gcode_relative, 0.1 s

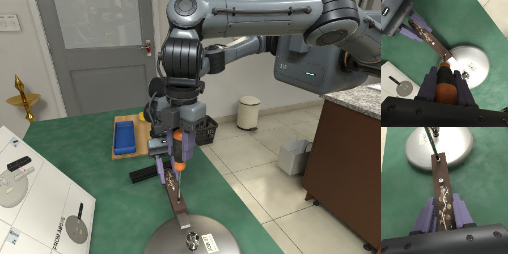R 664 133 55, 8 70 -71, 99 -11 0, 33. L 666 230 208, 5 0 -100, -49 87 -3, 30. Base. Camera 827 650 499, -36 -81 -45, -91 41 0

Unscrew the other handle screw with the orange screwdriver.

T1 G91 G1 X0.0 Y0.0 Z0.0 A0.0 B0.0 C0.0 S0.0
T2 G91 G1 X-0.2 Y-0.4 Z2.3 A0.3 B0.0 C-6.6 S0.2
